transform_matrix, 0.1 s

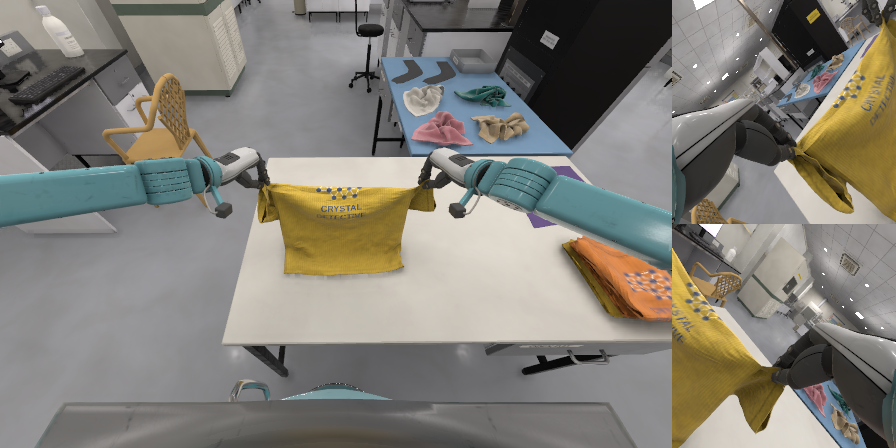R 562 -212 1041, 38 15 -91, 85 33 41, 0, tips 15 40 125, 21 50 126, 5 48 125. L 561 174 1042, 35 -20 -91, -80 44 -41, 0, tips 14 -40 125, 22 -50 126, 5 -49 124. Base. Head 0 52. Camera 116 0 1447, 62 0 -79, 0 -100 0
right matrix: -0.361 0.852 0.380 0.562 0.933 0.329 0.150 -0.212 0.003 0.408 -0.913 1.041; gripper: 0.000; thumb: 0.015 0.040 0.125; index: 0.021 0.050 0.126; middle: 0.005 0.048 0.125
left matrix: -0.481 -0.802 0.355 0.561 -0.877 0.438 -0.199 0.174 0.004 -0.407 -0.914 1.042; gripper: 0.000; thumb: 0.014 -0.040 0.125; index: 0.022 -0.050 0.126; middle: 0.005 -0.049 0.124
base: 0.000 0.000 0.000
head: 0.000 0.906

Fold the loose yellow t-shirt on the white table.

right matrix: -0.335 0.853 0.400 0.583 0.942 0.303 0.142 -0.213 0.000 0.424 -0.906 1.021; thumb: 0.020 0.077 0.105; index: 0.018 0.026 0.113; middle: 0.005 0.036 0.119
left matrix: -0.466 -0.802 0.375 0.582 -0.885 0.423 -0.194 0.175 -0.003 -0.422 -0.906 1.022; thumb: 0.020 -0.076 0.106; index: 0.018 -0.027 0.114; middle: 0.005 -0.041 0.119
head: -0.002 0.906
